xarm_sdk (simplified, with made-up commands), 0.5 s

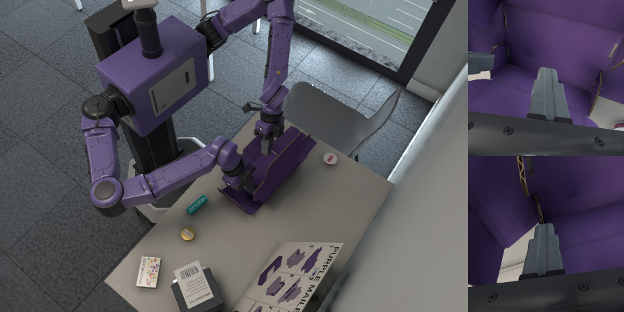R 534 -60 68, 42 19 -89, -9 98 17, 0. L 488 65 110, 22 -32 -92, 3 95 -32, 0. Base. Camera 868 -528 1230, -34 39 -86, 74 67 1
right.set_servo_cartesian([534.3, -59.6, 67.8, 169.3, 25.4, -179.3])
right.set_gripper_position(0)
left.set_servo_cartesian([487.6, 65.4, 110.4, -161.0, 12.6, -177.8])
left.set_gripper_position(0)
base.move(0.0, 0.0, 0.0)

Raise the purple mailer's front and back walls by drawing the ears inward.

right.set_servo_cartesian([538.5, -60.5, 57.8, 169.9, 24.6, -179.1])
left.set_servo_cartesian([453.8, 136.8, 88.2, -174.3, 25.2, -178.6])
